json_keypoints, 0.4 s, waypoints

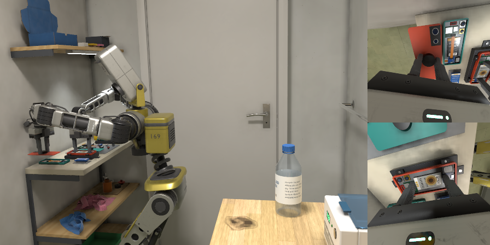R 409 -142 39, 0 0 -100, -100 4 0, 70. L 518 46 86, 0 0 -100, -38 -93 0, 30. Base. Camera -481 1592 481, 18 -97 -16, -98 -18 -4
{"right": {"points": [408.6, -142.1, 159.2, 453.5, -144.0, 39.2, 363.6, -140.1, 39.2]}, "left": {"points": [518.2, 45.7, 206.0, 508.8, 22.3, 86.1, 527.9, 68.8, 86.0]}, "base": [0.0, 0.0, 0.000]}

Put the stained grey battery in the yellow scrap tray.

{"right": {"points": [408.7, -142.1, 159.6, 445.6, -143.3, 39.6, 371.8, -140.8, 39.6]}, "left": {"points": [518.0, 45.8, 206.1, 510.7, 26.9, 86.1, 525.9, 64.2, 86.1]}}
